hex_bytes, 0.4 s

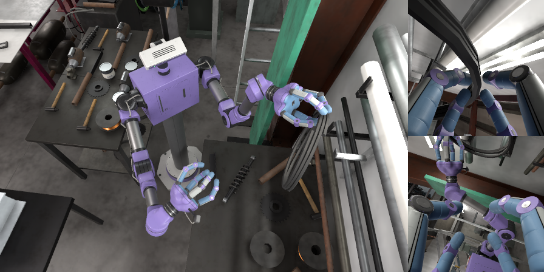R 8 926 366, 73 -19 66, -19 86 47, 69, tips 0 -44 178, 45 0 179, 0 45 179, -44 0 179. L 385 669 471, 64 -27 -72, 70 -20 69, 32, tips 0 29 178, 23 1 178, 5 -22 177, -22 1 178. Camera 2390, -1 86 51, 100 1 0

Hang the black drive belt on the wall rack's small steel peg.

800800800800800800A518008008008008008008008008008008008009B7960AC1585827843EA58007FD7F3800800800800800800800800800
